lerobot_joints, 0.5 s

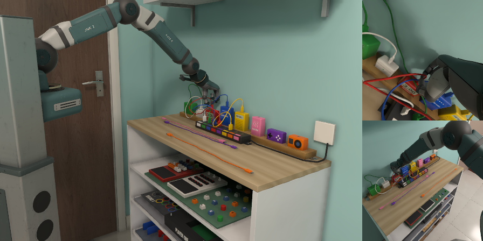R joints 31 56 75 4 0, 695 -369 95, 12 -7 -99, 84 -52 14, 0, tips 18 37 106, 19 54 108, 7 45 63. Torso joints 712. Base. Camera -671 -816 376, 89 39 -24, 41 -91 1
{"j1.pos": 31.4, "j2.pos": 56.4, "j3.pos": 75.0, "j4.pos": 3.8, "j5.pos": 0.2, "grip.pos": 0, "thumb_x.pos": 17.6, "thumb_y.pos": 37.2, "thumb_z.pos": 105.9, "index_x.pos": 18.9, "index_y.pos": 53.8, "index_z.pos": 107.7, "middle_x.pos": 6.6, "middle_y.pos": 45.1, "middle_z.pos": 63.0, "t1.pos": 712.4, "forward.pos": 0.0, "left.pos": 0.0, "turn_left.pos": 0.0}

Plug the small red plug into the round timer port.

{"j1.pos": 31.4, "j2.pos": 57.3, "j3.pos": 74.7, "j4.pos": 3.7, "j5.pos": 0.1, "grip.pos": 0, "thumb_x.pos": 19.9, "thumb_y.pos": 53.1, "thumb_z.pos": 96.5, "index_x.pos": 22.3, "index_y.pos": 38.3, "index_z.pos": 97.3, "middle_x.pos": 6.6, "middle_y.pos": 45.0, "middle_z.pos": 63.6, "t1.pos": 711.9, "forward.pos": 0.0, "left.pos": 0.0, "turn_left.pos": 0.0}
